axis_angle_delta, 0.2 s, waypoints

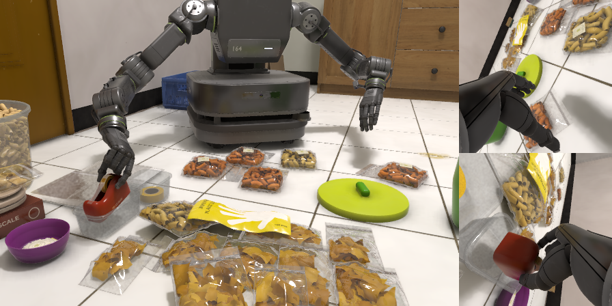R 636 -480 103, 43 -46 -78, 71 70 -2, 29, tips 13 12 104, 13 69 105, 6 38 53, -9 36 47, -19 35 43. L 407 311 131, 18 14 -97, -62 79 -1, 81, tips 13 10 103, 18 -89 104, 3 -90 105, -10 -90 102, -24 -88 86. Camera 1429 -384 428, -92 21 -32, 22 98 0

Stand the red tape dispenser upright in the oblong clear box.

right position: -1.1 0.7 -4.4; rotation: -0.70 0.21 0.68 0.6; gripper: 1.3; thumb: 0.2 2.6 -0.6; index: 0.2 -2.7 -0.6; middle: 0.0 -0.1 0.1; ring: 0.0 0.0 0.0; little: 0.0 0.0 0.0
left position: 0.0 -0.1 0.0; rotation: -0.50 -0.29 0.82 0.7
